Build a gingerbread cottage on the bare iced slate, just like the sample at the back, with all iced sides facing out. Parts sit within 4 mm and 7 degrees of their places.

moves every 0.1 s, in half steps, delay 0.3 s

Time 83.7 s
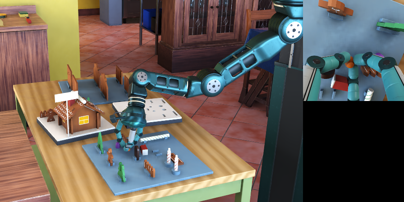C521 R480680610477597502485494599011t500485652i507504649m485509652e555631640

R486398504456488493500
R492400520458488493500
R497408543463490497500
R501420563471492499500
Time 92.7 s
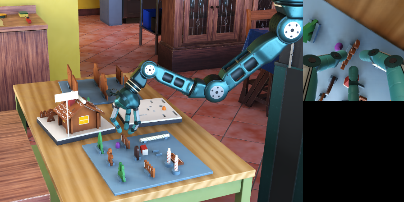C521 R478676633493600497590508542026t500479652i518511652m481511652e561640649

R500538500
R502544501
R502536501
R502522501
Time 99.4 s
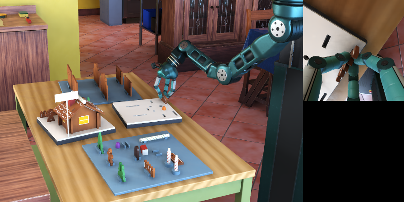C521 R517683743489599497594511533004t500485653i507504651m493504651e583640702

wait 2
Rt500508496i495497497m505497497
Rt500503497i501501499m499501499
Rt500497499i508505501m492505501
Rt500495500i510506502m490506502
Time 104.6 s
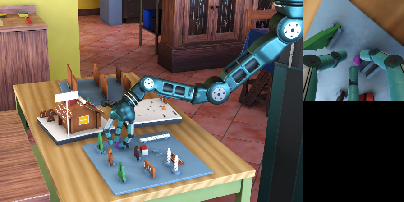C521 R470687625478597487583526550027t500478652i519511653m481511653e563641648

hold
Rt500505500i495497500m505497500
hold
Rt500505500i495497499m505497499
Rt500505500i495497499m505497499
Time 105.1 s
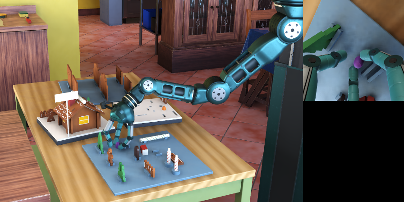C521 R470688625478597487583526550027t500478652i519511653m481511653e563641648

Rt500502498i495497497m505497497
Rt500503498i492496496m508495496
Rt500502498
hold
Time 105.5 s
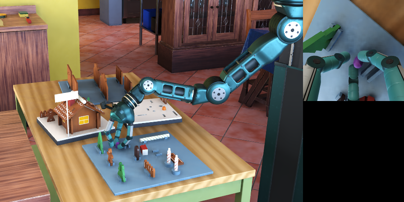C521 R470688625478597487583526550017t500485652i515509653m485509653e563641648

hold
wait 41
R500488506
R497470518501500498500
R496456541504498495500
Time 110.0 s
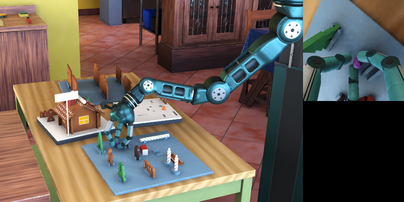C521 R470688625478597487583526550014t500487650i515508652m485508653e563641648

R498450566505496491500
R505454587503496490500
R514462596503496490500
R522470599502494492500
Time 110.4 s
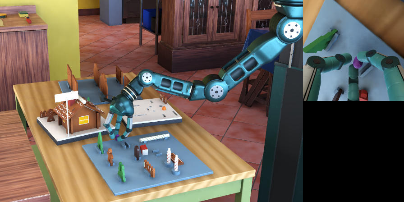C521 R470681631480597488583523551014t500487650i514508652m485508653e561640650

R526478600500494494500
R530486601500494494500
R534490600500494494500
R536494599499494496500
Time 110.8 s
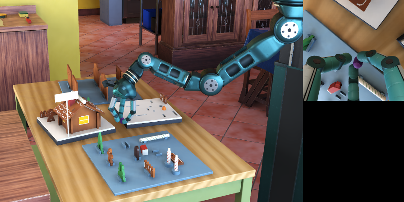C521 R473673652486598489582517555014t500487650i514508652m485508653e559637660

R538498600499494498500
R543500599499492498500
R543504597498492499500
R546506596498492501500
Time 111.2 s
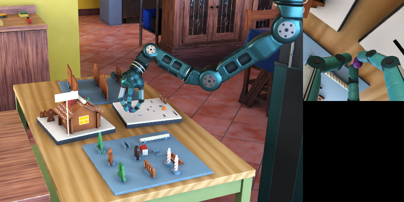C521 R481671674490599488580515558014t500487650i514508652m485508653e561637672

R548510594498492501500
R551514593498490501500
R553516592497490503500
R555518586498490506500
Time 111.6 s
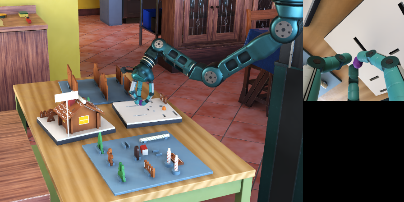C521 R491672696490598486576517563014t500487650i514508652m485508653e566637684

R559522579498488508500
R556524561497488510500
R545522537497488510500
R528516517498492506500
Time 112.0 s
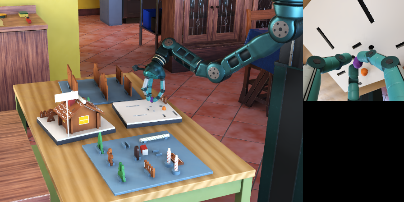C521 R503676715487598483570521568014t500487650i514508652m485508653e572637695

R511506505
hold
hold
hold
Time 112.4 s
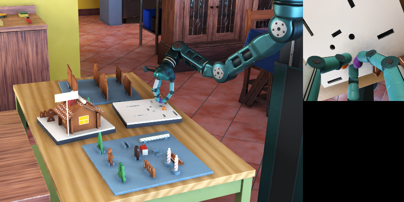C521 R512680722483596480563526573014t500487650i514508652m485508653e579638700

hold
hold
hold
hold
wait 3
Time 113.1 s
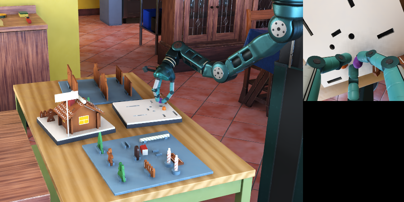C521 R512680722483597480564526573014t500487650i514508652m485508653e579638700

hold
R503512503495500509500
R505524504493500517500
R504522501495500511500
R500512500
R500504500
R504502501
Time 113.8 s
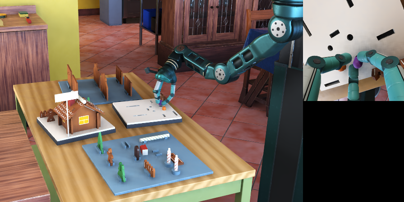C521 R512683723476594477561533572014t500487650i514508652m485508653e581640700

R504502501501498498500
R502502501502498494500
R498502499504500487500
R494502498506502481500
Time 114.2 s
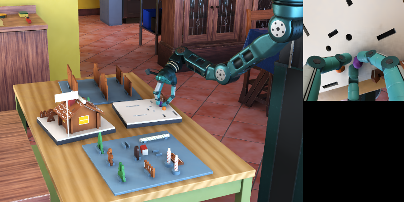C521 R512684723476594477561533572014t500487650i514508652m485508653e582640700

R495502496506500487500
hold
R500502500501500498500
hold
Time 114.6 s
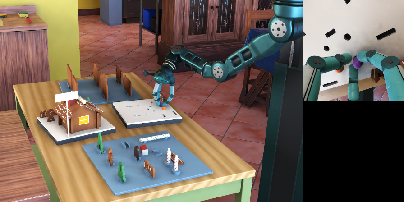C521 R512685723486597480564525573014t500487650i514508652m485508653e578637701

hold
hold
hold
hold
hold
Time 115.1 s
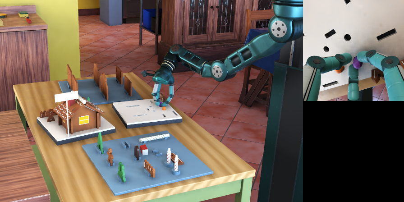C521 R512685723487597480564523573014t500487650i514508652m485508653e577637701

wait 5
Rt500498501i496498498m505497498
Rt500494502i500500499m500500499
Rt500492502i504502500m497502500
hold
Ri504502501m497502500
Rm497502500
Ri504502501
Ri504502502
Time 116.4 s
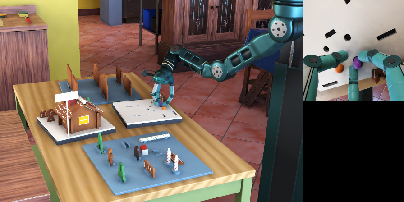C521 R512685723487597480564523573022t500480652i516509651m484509652e577637701

Rm498501501
Ri504502502
R500498500i502501501m501500500
R503482503t500503499i498499499m503498499
R507462504t500501500i500500501m502499500
R508452480
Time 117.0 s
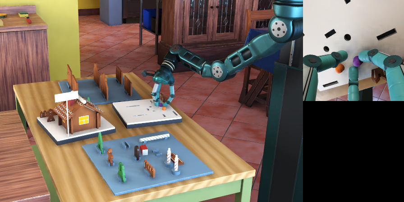C521 R512685723487597480564523573025t500479652i517510652m481511652e577637701

R510454449t500499501i501500501
R507460423502498499500
R505462408503498497500
R505466401503498497500
